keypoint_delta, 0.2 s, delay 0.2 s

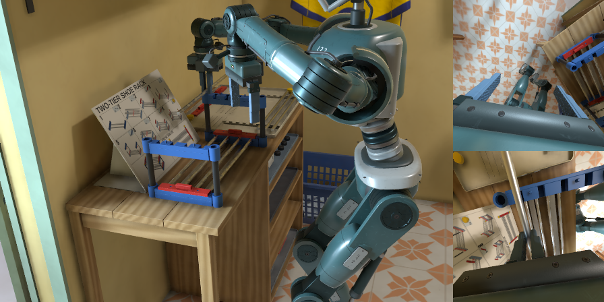R -95 560 1716, 0 100 0, 93 0 -36, 11. L 20 432 1165, 1 100 0, -34 0 94, 110. Base. Camera 784, -2 42 91, 100 5 0

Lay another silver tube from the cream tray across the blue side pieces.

R482501457511501498492501505 L500500500
